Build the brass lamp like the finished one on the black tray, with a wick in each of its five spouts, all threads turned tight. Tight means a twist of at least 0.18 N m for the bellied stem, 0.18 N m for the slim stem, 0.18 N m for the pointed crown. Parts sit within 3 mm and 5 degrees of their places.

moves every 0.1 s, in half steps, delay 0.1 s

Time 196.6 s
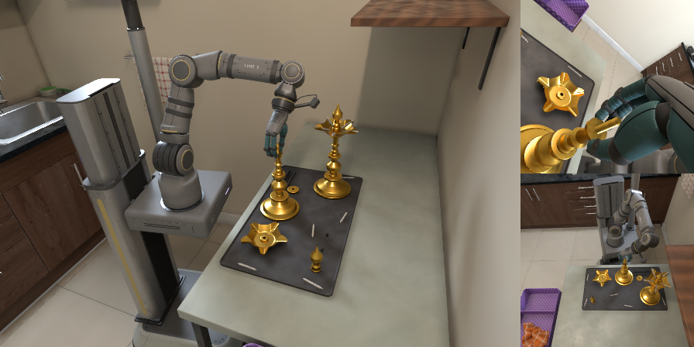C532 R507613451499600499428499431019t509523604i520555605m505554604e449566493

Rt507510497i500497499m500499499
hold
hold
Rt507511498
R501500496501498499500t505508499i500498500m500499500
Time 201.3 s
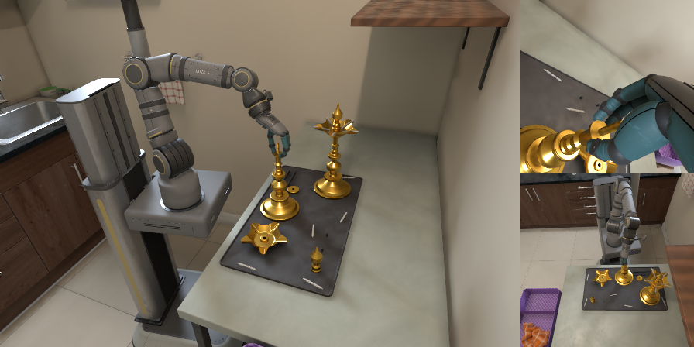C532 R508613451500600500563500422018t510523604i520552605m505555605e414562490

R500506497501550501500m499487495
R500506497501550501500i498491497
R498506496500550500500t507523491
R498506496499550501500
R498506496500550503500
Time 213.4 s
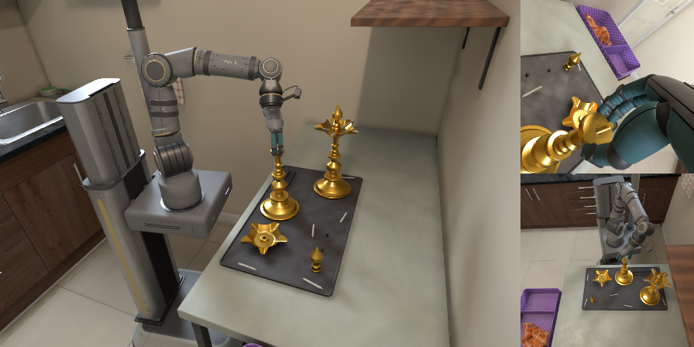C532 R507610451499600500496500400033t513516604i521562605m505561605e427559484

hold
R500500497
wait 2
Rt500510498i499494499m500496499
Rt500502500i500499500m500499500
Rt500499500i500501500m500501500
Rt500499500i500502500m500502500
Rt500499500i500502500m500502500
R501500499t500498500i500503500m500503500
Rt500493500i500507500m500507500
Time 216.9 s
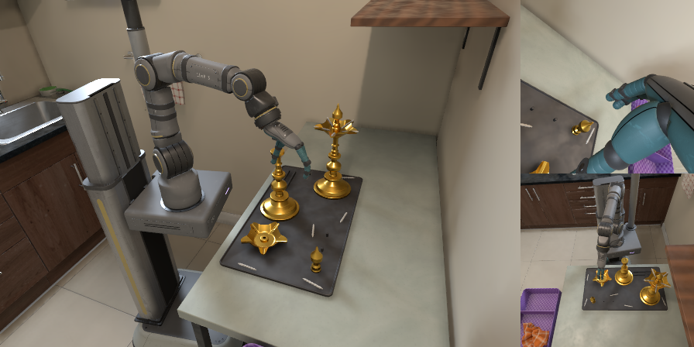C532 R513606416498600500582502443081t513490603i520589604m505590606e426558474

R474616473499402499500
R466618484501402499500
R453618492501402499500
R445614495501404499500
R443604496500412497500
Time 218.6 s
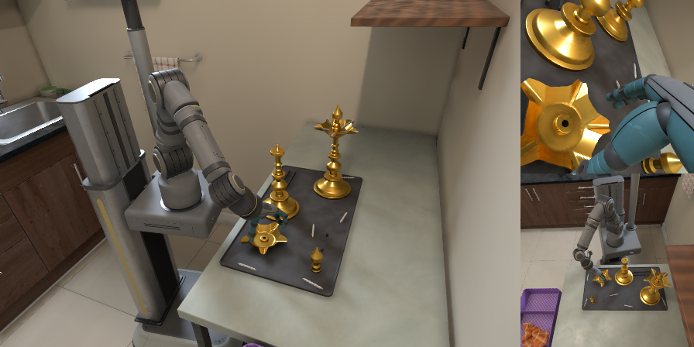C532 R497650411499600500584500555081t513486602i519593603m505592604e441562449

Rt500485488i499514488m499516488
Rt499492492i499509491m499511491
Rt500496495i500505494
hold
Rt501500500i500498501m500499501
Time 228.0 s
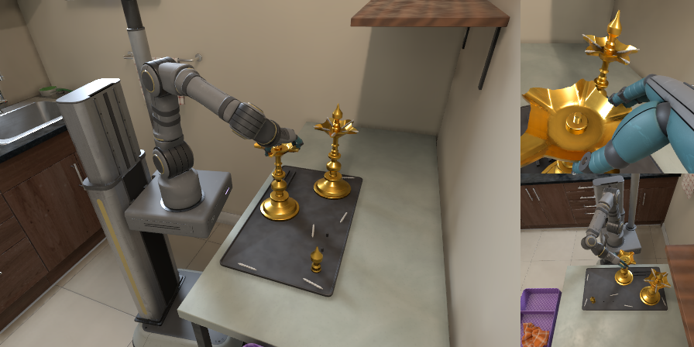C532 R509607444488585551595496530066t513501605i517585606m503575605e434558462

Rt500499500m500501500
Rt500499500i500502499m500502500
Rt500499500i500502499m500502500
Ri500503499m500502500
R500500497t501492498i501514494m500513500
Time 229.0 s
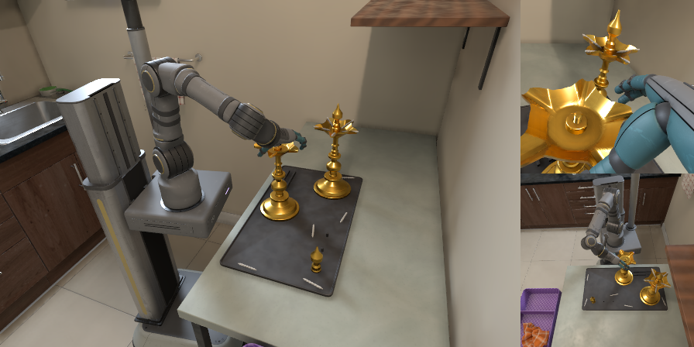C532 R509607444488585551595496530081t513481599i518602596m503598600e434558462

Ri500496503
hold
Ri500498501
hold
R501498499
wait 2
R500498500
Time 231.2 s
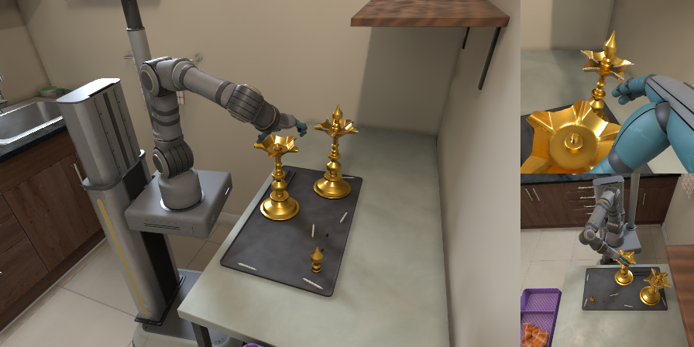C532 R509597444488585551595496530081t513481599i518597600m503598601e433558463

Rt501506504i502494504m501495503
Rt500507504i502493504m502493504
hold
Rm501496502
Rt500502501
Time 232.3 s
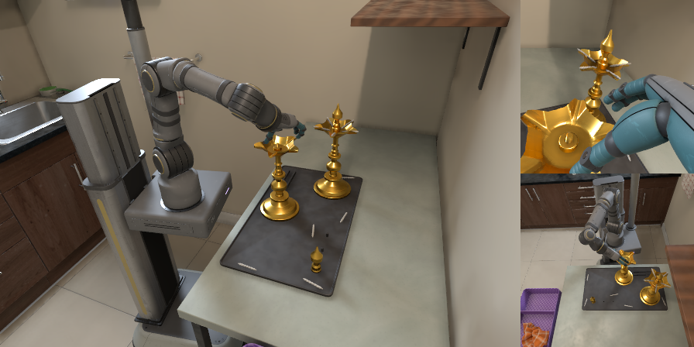C532 R511597443489587549595496530072t512498604i520582606m505583605e434558462

R562510407457508490500i500489500m500488500
R560520389450510489500t500502498i500495500m500495500
R544532371444510489500i500496500m500495500
R527544363447508492500t500508500i500496500m500496499
R509556361457504493500t500501500i500498500m500498500
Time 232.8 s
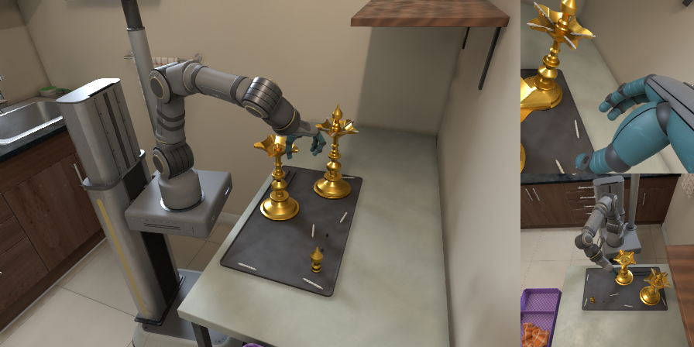C532 R523601420497599517597498525050t513507604i520569605m505569605e442562454

R500568363472500495500t500502500m500499500
R501586375484496496500t501514498i499493499m500494499
R506604394493494499500t500502500i500501500m500501500
R513622427497492500500m500501500
R516630457499492499500
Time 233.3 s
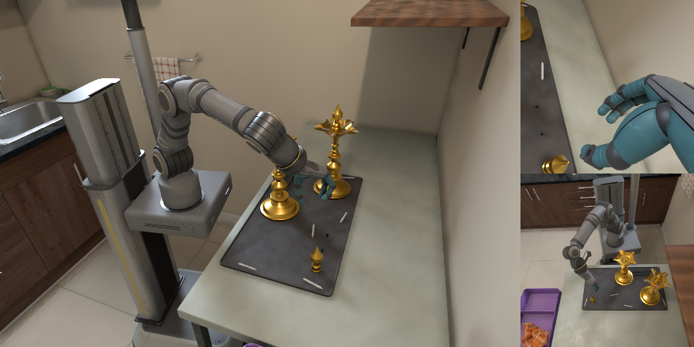C532 R525618393500600501596500526036t513516604i520564605m505565605e450569441

R514622483499494499500e514530461
R511606494499496499500
R506582500
R503560500
R501536501
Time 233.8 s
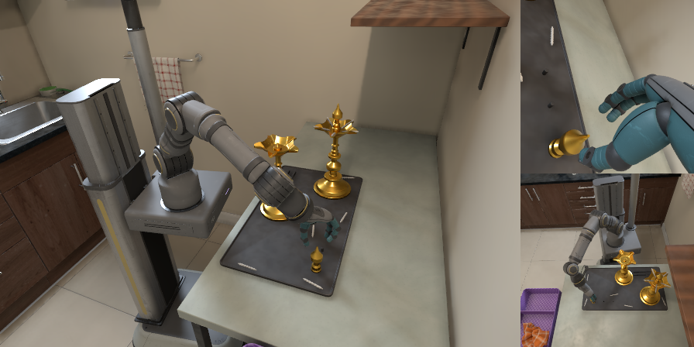C532 R527640389500600500595500530043t513512605i520567605m505567605e452574435

hold
hold
hold
hold
R500516500
R500532500
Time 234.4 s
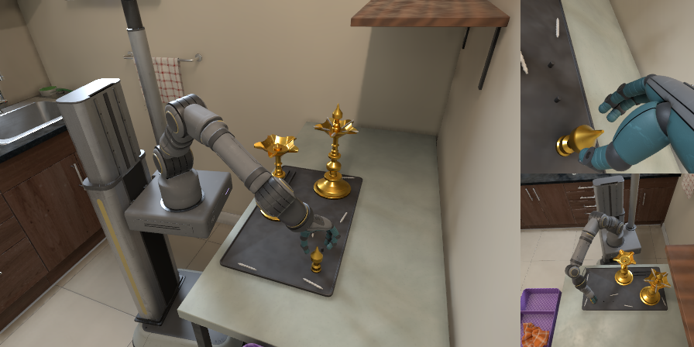C532 R527645390500600500595500530043t513512605i520567605m505567605e453575434

R499542499501500501500
R499540499
R499526499
R500514500
hold
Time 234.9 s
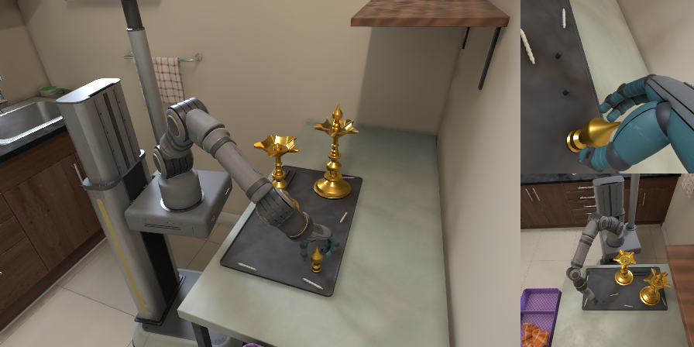C532 R527652389500600501595500530043t513512605i520567605m505567605e454577432

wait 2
Rt500505500i500495500m500496500
hold
Rt500505500i500495500m500496500
Rt500505500i500495500m500496500
Rt500504500i500495500m500496500
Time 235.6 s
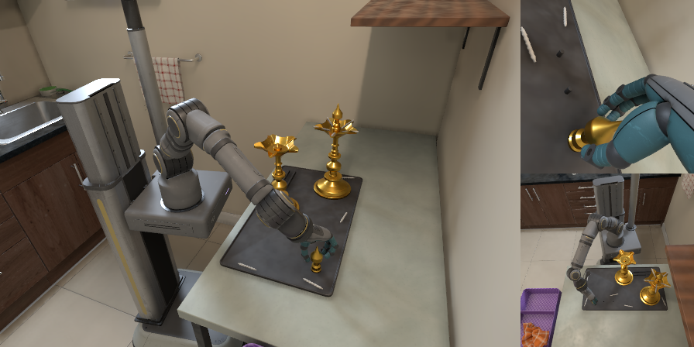C532 R527652389500600501595500530034t513516605i520562605m505563605e454577432

Rt500504500i500495500m500496500
Rt500504500i500494500m500496500
Rt500505500i500494500m500496501
Rt500500499i500499500m500496501
Rt500504499i500497499m500499500
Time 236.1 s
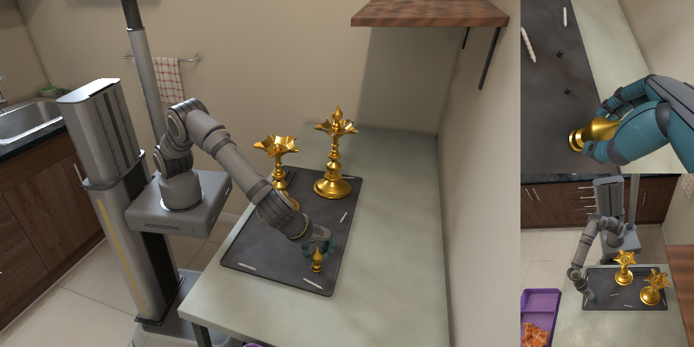C532 R527652389500600501595500530025t513520605i520556606m505558605e454577432

Rt501512497i499494498m500497498
Rt502519495i499491498m500494497
R500492500t501515496i499493498m500495497
R500480500
R500458503500498500500
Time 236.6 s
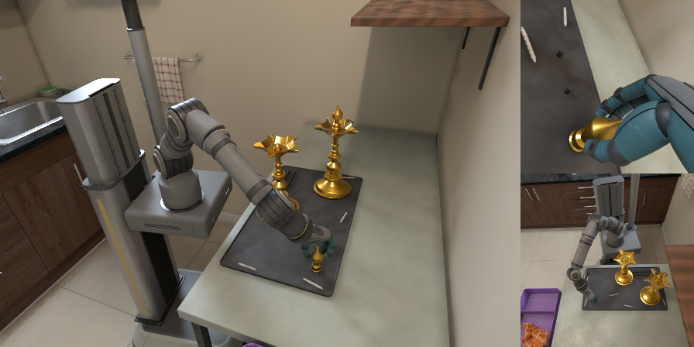C532 R527652389500600501595500530023t513521604i521556606m505557605e454577432

R500436506500494500500m500494498
R498410517500488500500i498492498
R494388530500484500500t502516496i498491498m500493498
R489374550500480500500t502517495i498490497m500492497
R484368570500478500500t502519495i499489497
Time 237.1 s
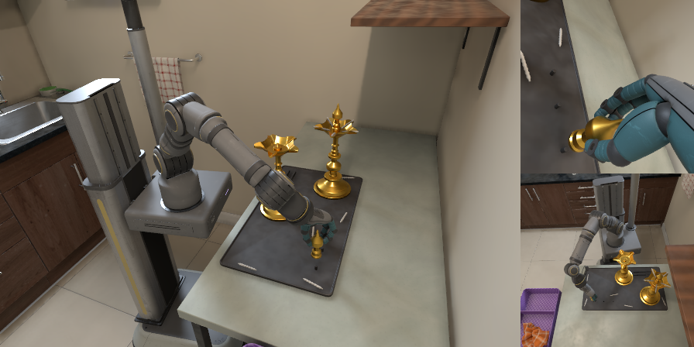C532 R526636393500600500593500536023t512521604i520556606m505557605e451572437

R480370586500474500500
R478372594500470500500
R475376600500464500500
R471378601500458500500
R468384607501450501500
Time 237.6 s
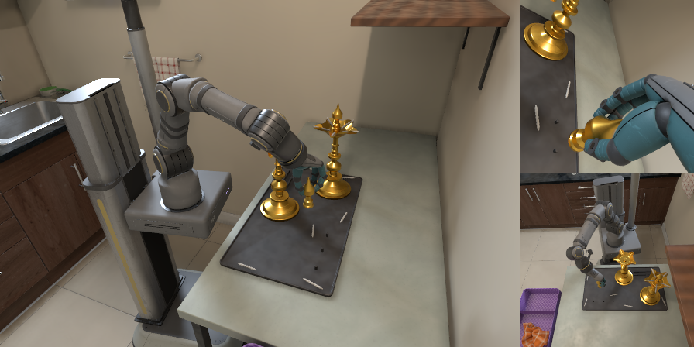C532 R522609411500600500584500555022t513522604i521555606m506557605e444564449

R464388612501444501500
R461400617501438501500
R457414625501432501500
R456444623500430500500
R457478616500434500500
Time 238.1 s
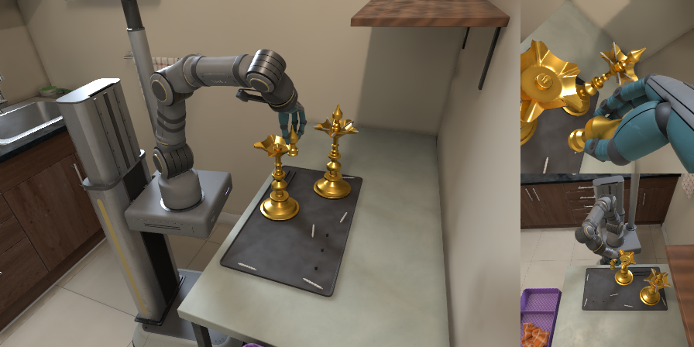C532 R514587435500600499554500584022t513522604i521555606m506557605e441561456

R464512595501444501500
R474534569501458501500
R486536539501472501500
R492524517
Rt503519494m499492497
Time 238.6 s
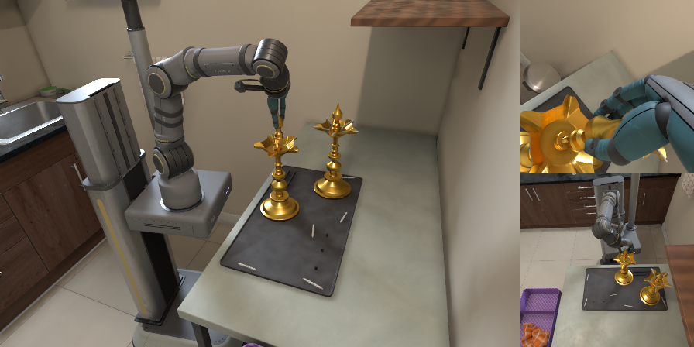C532 R507590451500600499523500597022t513522604i521555606m506557605e437559462

hold
hold
hold
R503504497501500501500
R503508497502500504500
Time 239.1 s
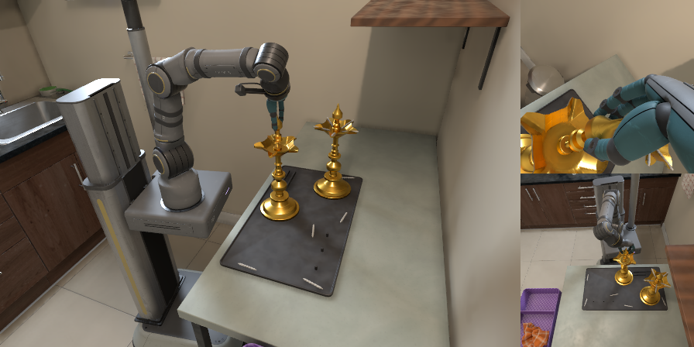C532 R507591452500600500521500598022t513522604i521555606m505557605e437559462

R503512497503500506500
R501512499
R501510499502500504500
R501508499
R501508499
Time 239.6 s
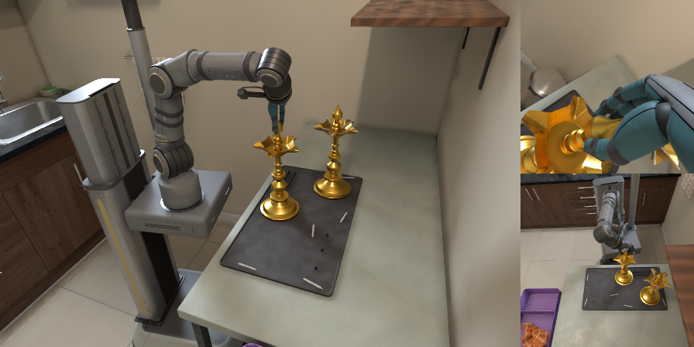C532 R507594451497600501521500598022t513522604i521556606m505557605e438559461

R501508499
R500510500
hold
hold
R503498500
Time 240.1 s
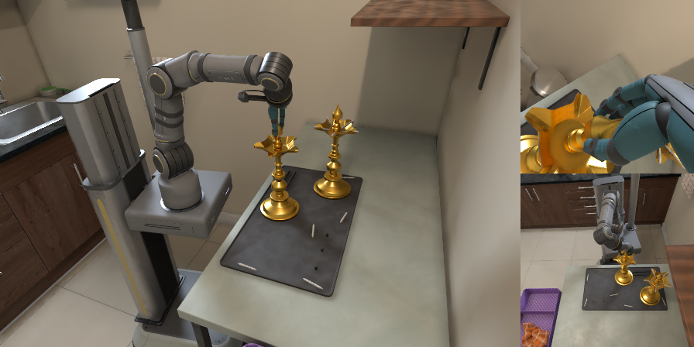C532 R507595451496600501521500598022t514521604i521555606m505556604e438559461

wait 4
Ri497489496
R501498501
hold
hold
Re505500510
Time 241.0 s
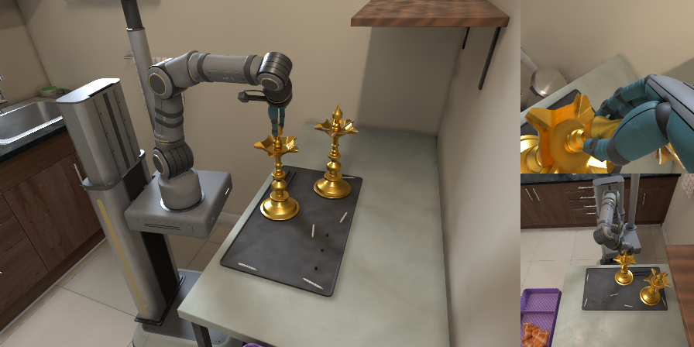C532 R507595451496600501521500598022t514521604i520555605m505556604e438559461

hold
R501498501499502499500t501519495m501493498
R501498501498520496500
R501498501497544492500
R501498501497582492500
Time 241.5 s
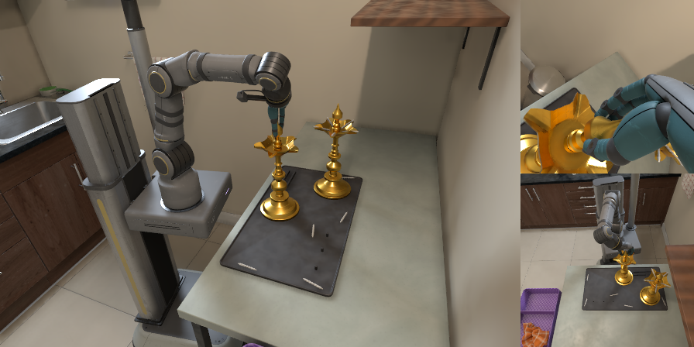C532 R507595451498600500530500595022t513521605i520555605m506556605e436559464

R501498501498614496500e400492554
R500498500500636497500
R500498500501644499500
R501498499501646499500
R501498499501646499500
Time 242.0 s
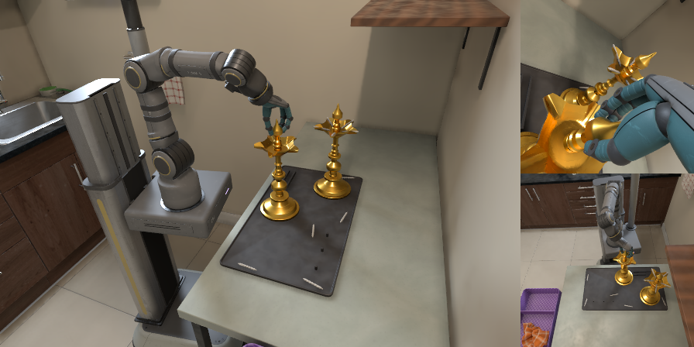C532 R507596452499600500594501534022t511521605i520555605m506556605e415559476

R501498499501646499500
R501498499500646497500
R500500500499646499500e514518576
R500498500499646499500
R500498500499646499500
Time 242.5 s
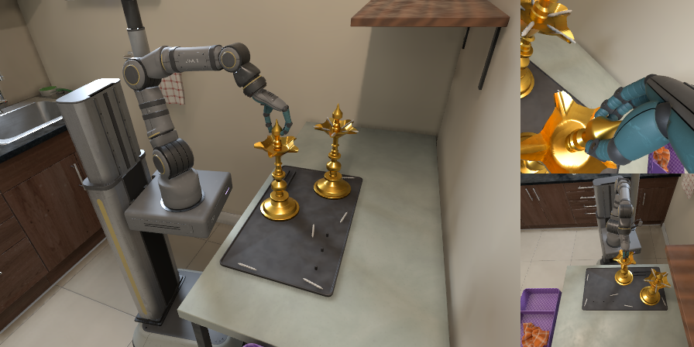C532 R507596452500600501576501436022t511522605i520556605m506558605e413563492

R501498499499646499500
R501500499500646500500
R499500499500644500500
R499498499500640500500t504518494m499490496e624510493
R497498500500636500500
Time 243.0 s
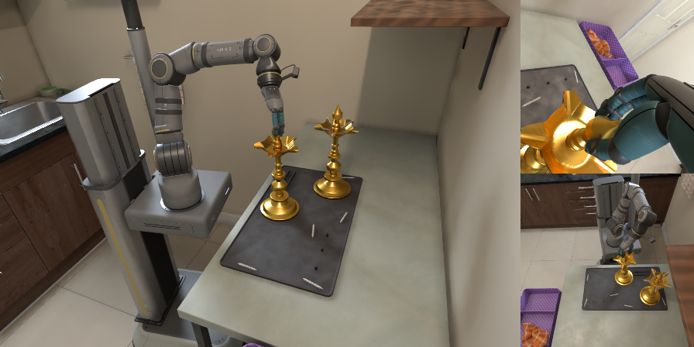C532 R507596451500600500493500400022t512522605i520556605m506558605e429563495

R499500501500608500500
R500500500501566501500
hold
hold
hold
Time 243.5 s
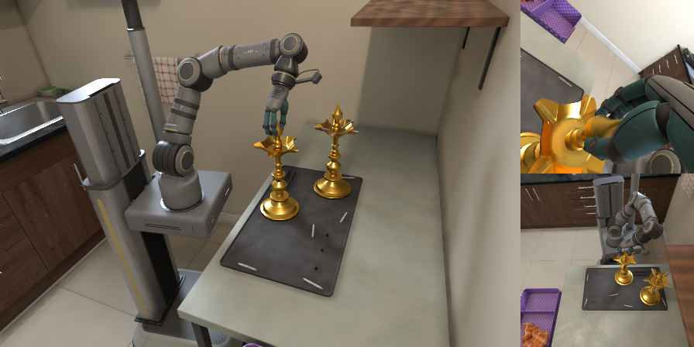C532 R507596451500600500439500421022t514522604i520557605m505557605e449568497

hold
R500498500500500500500
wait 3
R500498500500488500500t501514496i499490498m500493498
R500500500500474500500t500505499i499496499m500497499
R499498501501436499500t500499500i500501500m500501500
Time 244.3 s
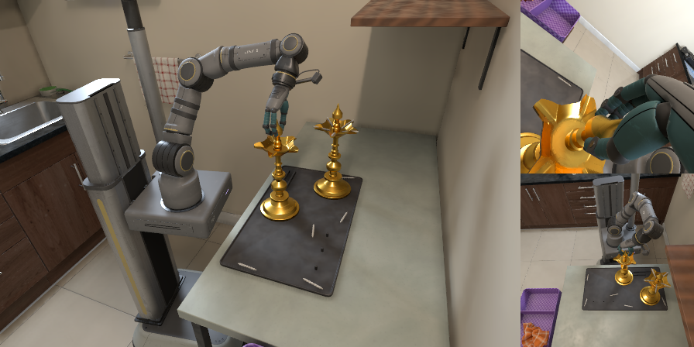C532 R507596451500600499439500421022t514522604i520557605m505557605e449568497

R500500500500400500500m500501500e395472495
R500500500501372501500t499498500i500501500m500502500e374476497
R501500499499360501500t499497500i500501500m500502500
R501500499499358501500t499497500i500502500m500503500
R501500499499358501500
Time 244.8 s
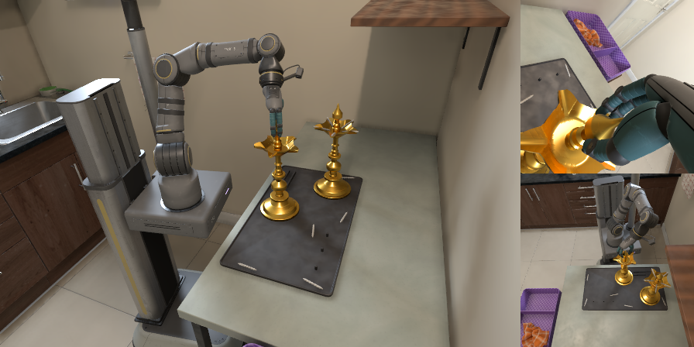C532 R507596452500600500502500400028t514520605i520560606m505560605e429563496

R501500499500358500500t500499500
R500500497500360500500t500499500m500499500
R501500496499360499500e450490434
R501500496499360499500
R501500496499360499500t499500500
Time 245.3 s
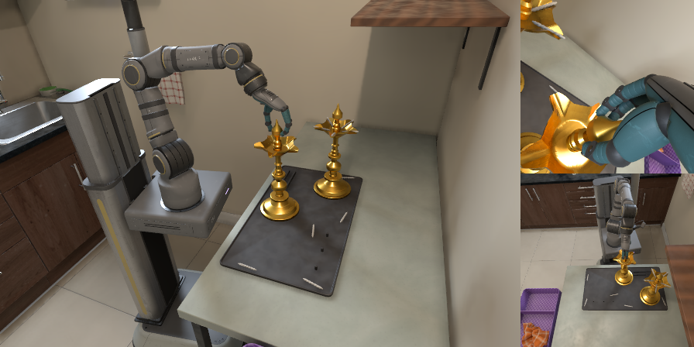C532 R507596452500600500591500459031t513518605i520561606m505561605e409561484

R501500496499360499500m501500500
R501500496497360500500
R503500497497358500500
R503500497499358499500
R501500499500358500500
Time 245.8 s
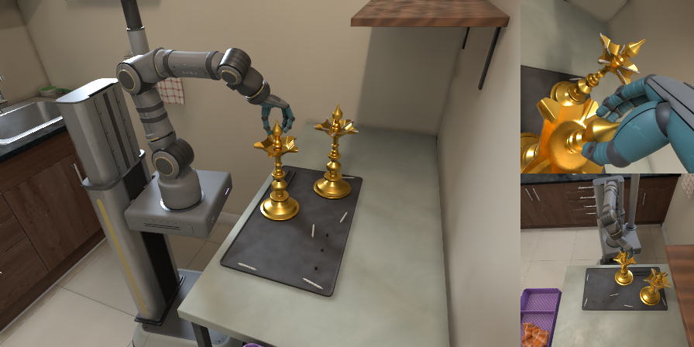C532 R507596452500600500588500547031t513518605i520561606m506561605e416558471

R501500499500360500500
R501500499500366500500
R501502499500404500500
hold
R499500499
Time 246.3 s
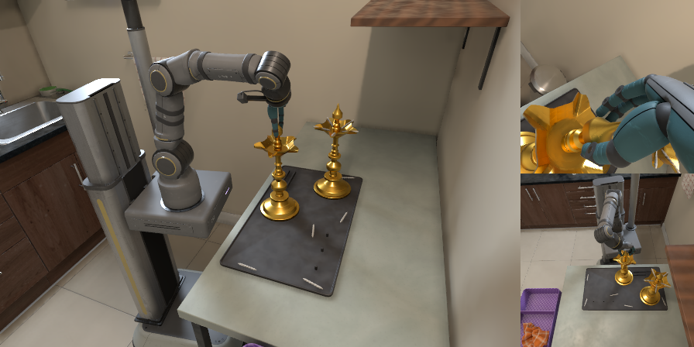C532 R508596452501600500508500600032t513517605i520561606m506561605e442560463

hold
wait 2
Rt500502499i500498499
R499500499500506500500t501506499i499496499m500498500
R500500500500520500500t501510498i499494499m500496499
R500500500500540500500t501512498i499494499m499495499
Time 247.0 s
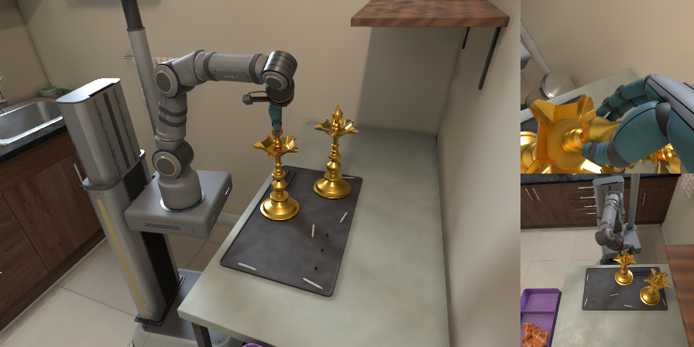C532 R507596452501600500505500600030t512518604i520559605m506561605e442560463

R500498500500574500500
R500498500500608500500t502511498i500496499m500497499
R500498500501630499500
R501498501501640499500
R501498501501640499500t503510498e389510552
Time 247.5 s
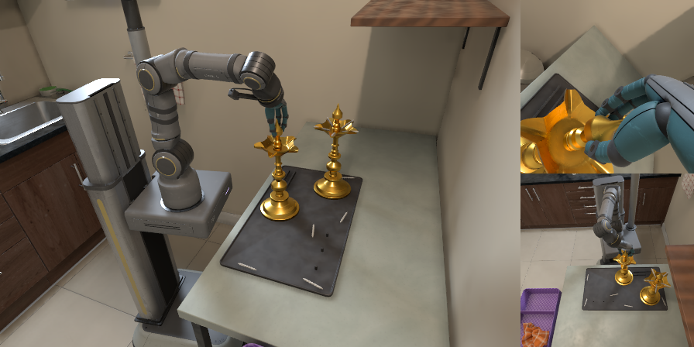C532 R507596451500600499557501582024t511520604i520557605m505557604e428558467

R501498501501642499500
R501498501501642499500t504510498
R501498501500642497500
R501498501500642497500
R501498501500642497500e514518587
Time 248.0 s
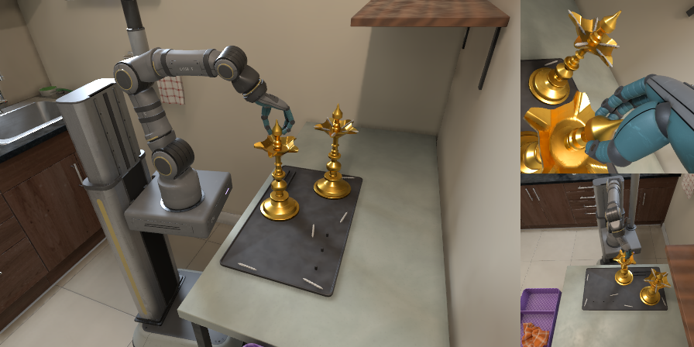C532 R507596451499600500599501485024t511521604i520557605m506558604e409561482

R501498501500642497500
R503500500499642499500
R503500500499642499500t504508498i499494499m499496499
R503500500499640499500e597494511
R503500500499632499500
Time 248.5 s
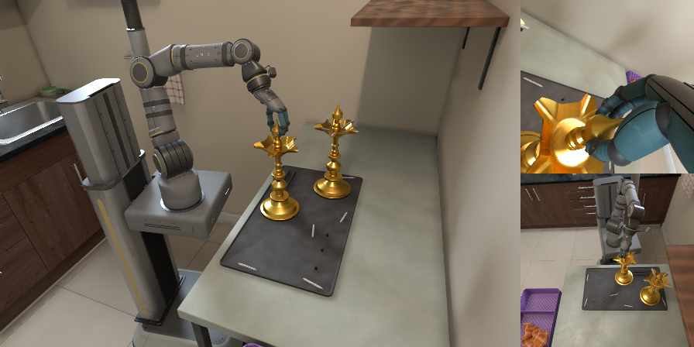C532 R507596451500600501548501413024t512522604i520558605m506558605e417563493

R501500499500624500500e603494478
R501498499501618499500
R500498497501618499500
R501500499500608500500
R501502499501576501500
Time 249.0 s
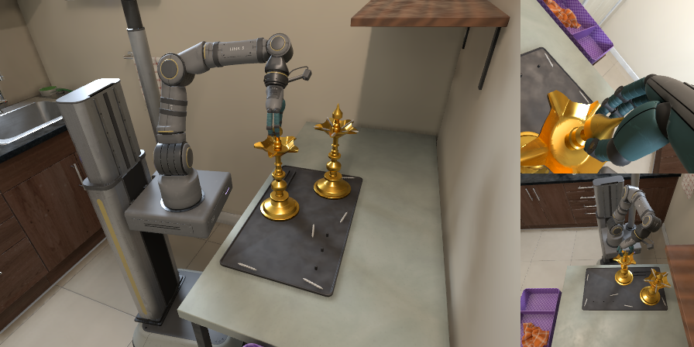C532 R507596451501600500453500412024t513522604i520558605m505558605e443564493

Rt502509498i499491498m500495499
hold
R500500497500502500500
hold
R501500499t501508498i498494498m500497499
R501500499500494500500t501504499i499497499m500499499
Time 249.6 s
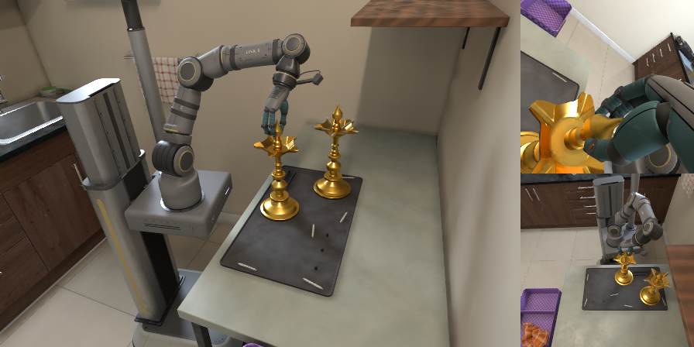C532 R507596451500600500433500426023t513521604i520557605m505557605e449567494

R501500499500486500500t500501500i500501500m500501500
R500498497500456500500t500499500
R500500497500418500500t500498500i501501500m500502500e418476500
R500500497500384500500t500498500i500502500m500502500e392482516
R501500499500366500500t500498500e380492522
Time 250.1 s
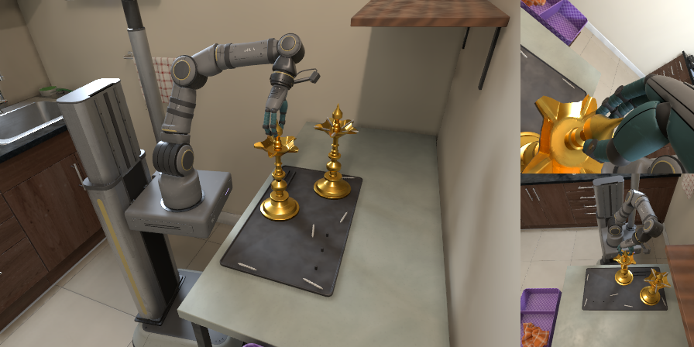C532 R507596451500600500457500410027t513520604i521559605m505559605e438564494

R501498499500360500500
R501498499500356500500
R501498499497356500500
R501498499499356499500
R500498497499356499500m500501500
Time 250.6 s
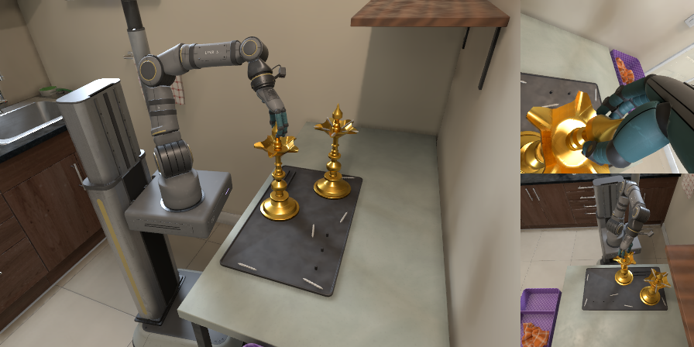C532 R507596452500600501555501417030t513518604i520561605m505560605e415563492

R500498497499356499500
R501498496499356499500e482484420
R503500497499358499500
R503500497499356499500
R503500497499356499500
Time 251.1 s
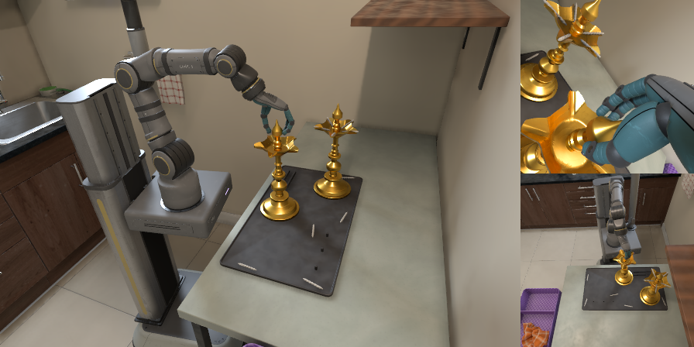C532 R507596452500600501600500505030t513518604i520561605m505561605e411560476

R501500496499356499500
R501500496499356499500
R501500499499356499500t499499500
R501500499500356500500
R501500499500380500500
